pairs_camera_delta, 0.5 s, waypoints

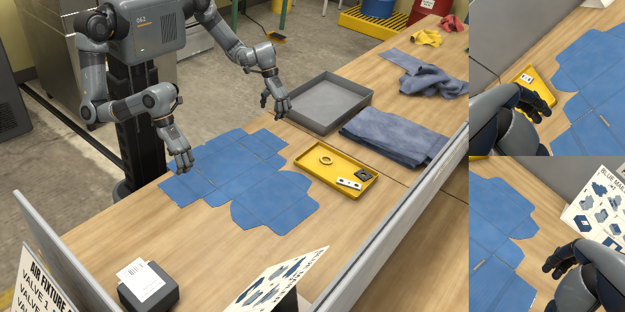R -182 13 1239, -14 69 71, 67 59 -45, 66, tips 17 5 124, 27 87 125, 6 88 125, -16 88 121. L 142 -176 1464, -14 69 71, -67 -59 45, 66, tips 17 -5 124, 27 -87 125, 6 -88 125, -16 -88 121. Base. Camera 1804, 5 -76 -65

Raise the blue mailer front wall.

R: position x=+45 y=+81 z=+35 rotation rx=+3.4 ry=-1.8 rz=+2.6 grip=-7 thumb thumb_x=+0 thumb_y=+3 thumb_z=+0 index index_x=+0 index_y=-2 index_z=+0 middle middle_x=+0 middle_y=-3 middle_z=+0 ring ring_x=+0 ring_y=-3 ring_z=+0 | L: position x=+51 y=+81 z=+52 rotation rx=+3.4 ry=-1.3 rz=+2.8 grip=-7 thumb thumb_x=+0 thumb_y=-3 thumb_z=+0 index index_x=+0 index_y=+2 index_z=+0 middle middle_x=+0 middle_y=+2 middle_z=+0 ring ring_x=+0 ring_y=+2 ring_z=+0 | base forward=+0 left=+0 turn_left=+0.0
